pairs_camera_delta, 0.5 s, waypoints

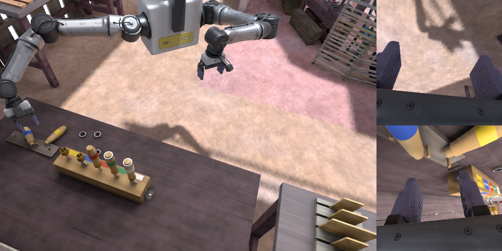R -705 1 1055, 31 85 42, 77 -49 42, 50. L 102 -243 1093, -6 61 79, -89 32 -32, 94. Base. Camera 983, 6 -61 -79

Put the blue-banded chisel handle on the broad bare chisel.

R: position x=-65 y=-11 z=+40 rotation rx=+4.1 ry=-1.4 rz=+5.2 | L: position x=+0 y=+0 z=+0 | base forward=+0 left=+0 turn_left=+0.0
